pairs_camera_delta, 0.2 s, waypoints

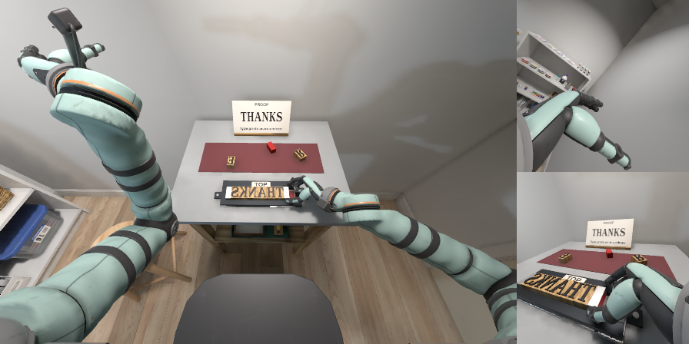R 89 63 528, -75 36 55, 1 -83 56, 21, tips 12 16 104, 12 63 105, 6 37 53. L -334 -212 301, -21 -79 57, 98 -18 12, 81, tips 13 10 103, 18 -89 104, 3 -89 105. Base. Head 0 45. Camera 500, 0 -56 -83

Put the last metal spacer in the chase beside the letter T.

R: position x=+0 y=+0 z=+0 rotation rx=+0.1 ry=+0.0 rz=+0.0 grip=-15 thumb thumb_x=+0 thumb_y=+13 thumb_z=-2 index index_x=+2 index_y=-14 index_z=-3 middle middle_x=+0 middle_y=+0 middle_z=+0 | L: position x=+0 y=+0 z=+0 | base forward=+0 left=+0 turn_left=+0.0 | head pan=+0.1 tilt=+0.0
